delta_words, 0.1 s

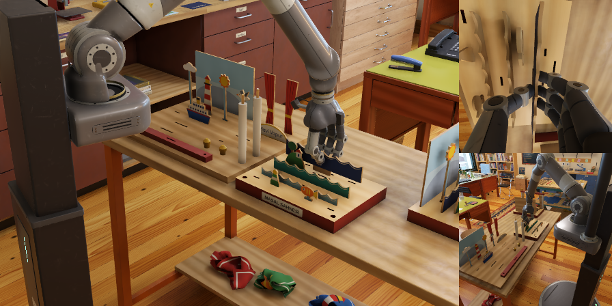R 266 817 1648, 8 99 8, 69 -11 72, 0, tips 0 -12 175, 30 10 178, 0 10 178, -30 10 178. Base. Camera 917, 0 44 90, 100 0 0

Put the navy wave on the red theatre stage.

R down 5 open 1t500529483i500484493m500484493r500484493 B500500500
